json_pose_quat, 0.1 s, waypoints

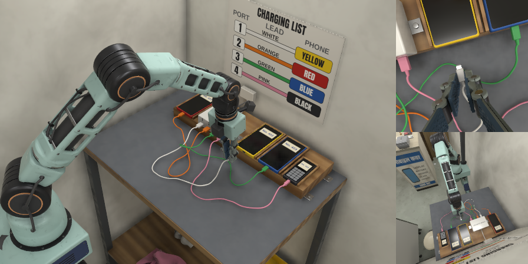R 594 -145 922, 17 -1 -98, -2 -100 0, 11. Base. Camera -196 -740 1843, 56 52 -65, 69 -72 2
{"arm": {"position": [0.594, -0.145, 0.922], "rotation": [0.002, 0.996, -0.011, 0.087], "gripper": 0.011}, "base": [0.000, 0.000, 0.000]}

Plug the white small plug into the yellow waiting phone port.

{"arm": {"position": [0.605, -0.149, 0.919], "rotation": [0.001, 0.996, -0.013, 0.090], "gripper": 0.006}, "base": [0.001, 0.000, 0.000]}
